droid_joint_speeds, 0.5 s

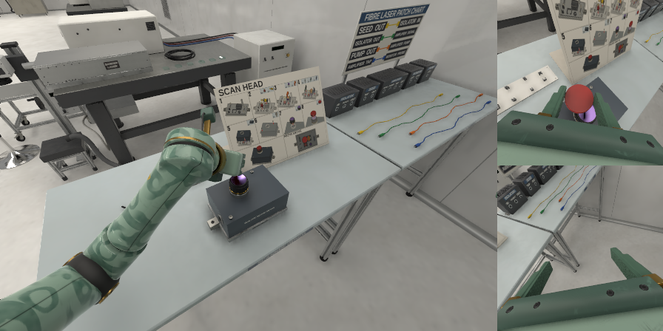R joints 77 106 -84 120 58 -46 -111, 431 -567 187, 72 -26 -65, -34 -94 0, 110. L joints 41 13 -37 121 52 -120 -108, 528 79 177, 71 -17 -68, -23 -97 0, 51. Torso joints 351. Base. Camera 143 5 532, 72 5 -69, 7 -100 0

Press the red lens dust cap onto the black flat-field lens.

[0.00, 0.00, 0.00, 0.00, 0.00, 0.00, 0.00, 0.00, -0.09, -0.03, -0.14, 0.07, -0.14, 0.02, 0.07, 0.63, 0.000, 0.000, 0.000, 0.000]
